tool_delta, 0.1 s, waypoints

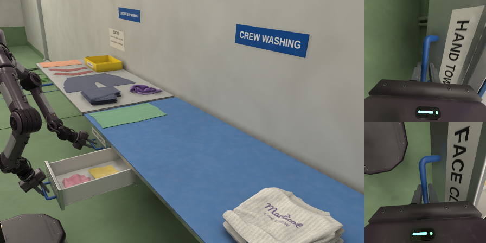R -657 933 1274, 37 89 26, 75 -45 49, 15. L -550 931 1779, 67 58 46, 49 -81 32, 19. Base. Camera 1629, 1 39 92, 100 -2 0

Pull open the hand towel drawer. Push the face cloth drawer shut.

R500501500500501499496 L500502499501501499493 B501500500
